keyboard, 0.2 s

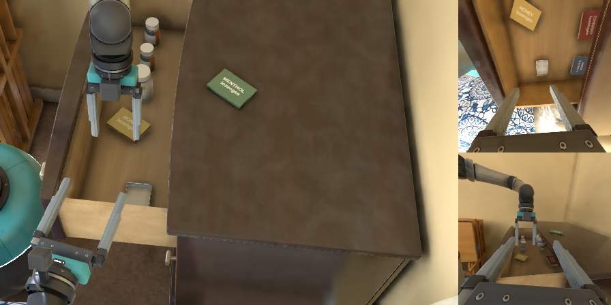R -143 821 455, 24 0 97, 97 1 -24, 80. L -133 907 639, -1 97 -26, 100 -1 -5, 65. Camera 1112, 7 83 55, 100 -9 0

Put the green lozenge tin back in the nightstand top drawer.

L> a7 r33 w7
